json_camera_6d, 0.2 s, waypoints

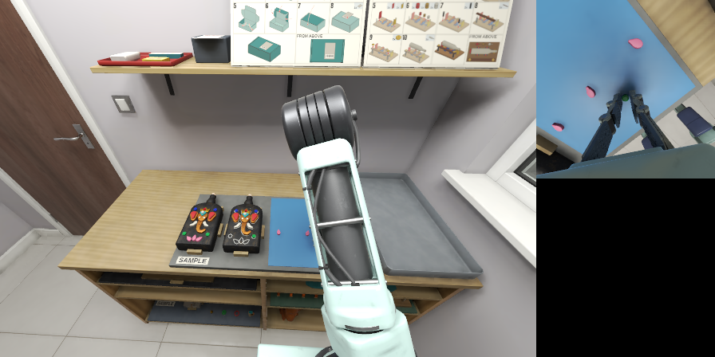R 205 257 774, 0 77 63, 84 34 -42, 19. Base. Camera 734, 0 -77 -64
{"arm": {"position": [0.205, 0.257, 0.774], "rotation": [0.540, -0.533, 0.652, 0.842, 0.345, -0.415], "gripper": 0.019}, "base": [0.000, 0.000, 0.000]}

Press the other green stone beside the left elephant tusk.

{"arm": {"position": [0.205, 0.256, 0.774], "rotation": [0.539, -0.532, 0.653, 0.842, 0.345, -0.415], "gripper": 0.019}, "base": [0.000, 0.000, 0.000]}
